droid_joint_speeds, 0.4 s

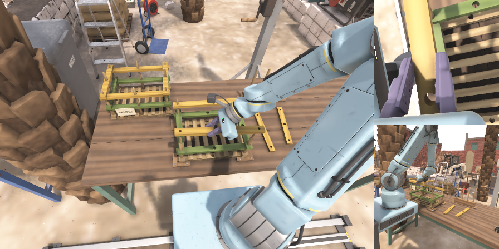R joints 56 27 51 141 -126 -39 -124, 368 60 231, 2 69 -72, 100 -5 -1, 25. Torso joints 579. Base. Head -6 54. Camera 12 177 756, 58 -6 -81, -10 -100 0

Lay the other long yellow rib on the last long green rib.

[-0.13, 0.02, -0.08, 0.02, -0.10, 0.15, 0.00, 0.79, 0.000, 0.000, 0.000, 0.000, 0.00, 0.00]
